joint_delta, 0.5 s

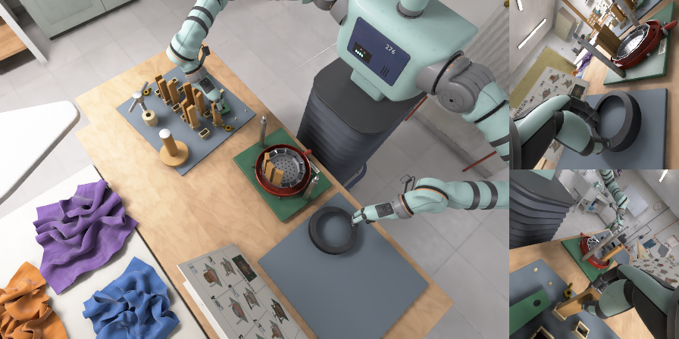R joints 67 66 -60 83 146 -86 -46, 504 -244 122, 0 0 -100, -8 100 0, 7, tips 13 30 105, 20 49 106, 6 51 105. L joints -2 82 -5 130 72 -51 27, 401 324 92, 18 6 -98, -84 53 -12, 26, tips 12 -20 105, 20 -59 105, 5 -58 105. Torso joints 275. Base. Camera 800 266 952, -28 -28 -92, -77 64 4

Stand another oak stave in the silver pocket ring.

R577484496530481517634493t501512496i499494498m500494498 L501500499499501500499501t500500500i500500500m500500500 B500500500
